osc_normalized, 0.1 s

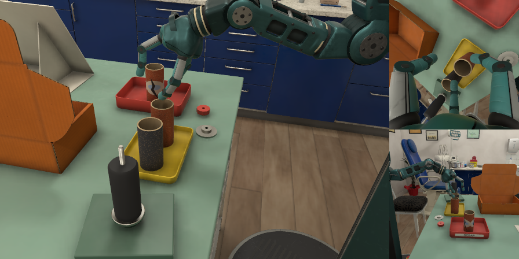R 418 235 1004, 38 25 -89, -81 -37 -45, 75, tips 0 -47 153, 39 23 153, -40 23 153. Base. Camera -33 720 1320, 48 -67 -56, -80 -60 4

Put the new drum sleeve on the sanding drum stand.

[-0.009, 0.015, -0.005, -0.002, 0.004, 0.015, -0.02, 0.000, 0.000, 0.000, 0.000, 0.000, 0.000, 0.000, 0.000, 0.000, 0.000, 0.000, 0.000]
